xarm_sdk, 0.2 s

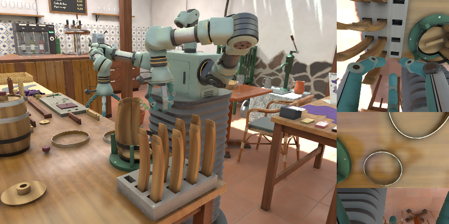R 391 -231 150, -1 0 -100, -50 -87 0, 142, tips 0 -108 127, 96 55 129, -95 55 129. L 398 243 286, -7 10 -99, 54 -83 -12, 33, tips 0 25 147, 21 -12 146, -21 -12 146. Base. Camera 966 925 545, -63 -72 -30, -76 65 3
right.set_servo_cartesian([391.0, -230.8, 149.6, 179.9, 0.3, -30.0])
right.set_gripper_position(850)
right.move_thumb(0.0, -108.3, 127.4)
right.move_index(95.6, 54.5, 128.7)
right.move_middle(-94.6, 54.8, 129.2)
left.set_servo_cartesian([398.1, 242.5, 286.4, -173.3, 0.2, 33.3])
left.set_gripper_position(199)
left.move_thumb(0.0, 24.5, 146.6)
left.move_index(21.3, -12.3, 146.3)
left.move_middle(-21.5, -12.2, 146.5)
base.move(0.0, 0.0, 0.0)

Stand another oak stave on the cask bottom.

right.set_servo_cartesian([391.1, -230.6, 149.7, 179.8, 0.3, -30.0])
right.move_thumb(0.0, -109.1, 126.6)
right.move_index(95.7, 54.7, 128.5)
right.move_middle(-96.1, 54.9, 127.8)
left.set_servo_cartesian([388.5, 278.2, 284.2, -173.3, 0.2, 58.8])
left.set_gripper_position(201)
left.move_thumb(0.0, 24.7, 146.2)
left.move_index(22.2, -12.5, 146.6)
left.move_middle(-22.1, -12.3, 146.8)
